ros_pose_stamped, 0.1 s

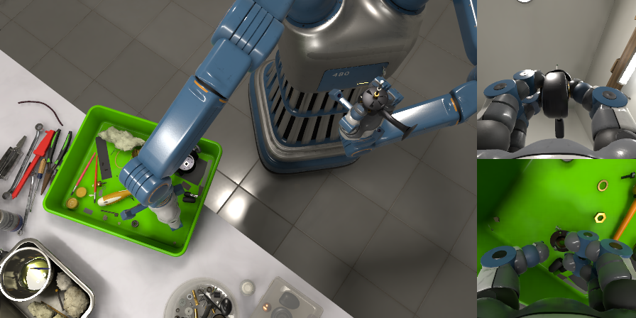R 500 -542 33, 3 2 -100, -95 -30 -4, 16, tips 0 -20 108, 15 18 109, -15 19 109. L 429 -135 312, 5 -20 98, 49 -85 -20, 22, tips 0 23 115, 15 -22 117, -15 -22 117. Camera 687 -402 901, -31 4 -95, 14 99 0
right_pose: {position: {x: 0.5004, y: -0.5419, z: 0.0334}, orientation: {x: -0.806, y: 0.592, z: -0.008, w: 0.016}}
right_gripper: {position: 0.0156}
right_thumb: {thumb_x: 0.0000, thumb_y: -0.0198, thumb_z: 0.1077}
right_index: {index_x: 0.0153, index_y: 0.0181, index_z: 0.1095}
right_middle: {middle_x: -0.0150, middle_y: 0.0187, middle_z: 0.1094}
left_pose: {position: {x: 0.4286, y: -0.1348, z: 0.3121}, orientation: {x: 0.001, y: 0.102, z: -0.962, w: 0.253}}
left_gripper: {position: 0.0225}
left_thumb: {thumb_x: 0.0000, thumb_y: 0.0230, thumb_z: 0.1152}
left_index: {index_x: 0.0152, index_y: -0.0218, index_z: 0.1167}
left_middle: {middle_x: -0.0152, middle_y: -0.0223, middle_z: 0.1168}

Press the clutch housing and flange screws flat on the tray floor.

right_pose: {position: {x: 0.4990, y: -0.5397, z: 0.0309}, orientation: {x: -0.821, y: 0.570, z: -0.029, w: 0.022}}
right_gripper: {position: 0.0118}
right_thumb: {thumb_x: 0.0000, thumb_y: -0.0178, thumb_z: 0.1067}
right_index: {index_x: 0.0153, index_y: 0.0161, index_z: 0.1085}
right_middle: {middle_x: -0.0150, middle_y: 0.0167, middle_z: 0.1084}
left_pose: {position: {x: 0.4287, y: -0.1349, z: 0.3127}, orientation: {x: 0.002, y: 0.102, z: -0.962, w: 0.253}}
left_gripper: {position: 0.0073}
left_thumb: {thumb_x: 0.0000, thumb_y: 0.0079, thumb_z: 0.1072}
left_index: {index_x: 0.0082, index_y: -0.0080, index_z: 0.1089}
left_middle: {middle_x: -0.0081, middle_y: -0.0103, middle_z: 0.1108}
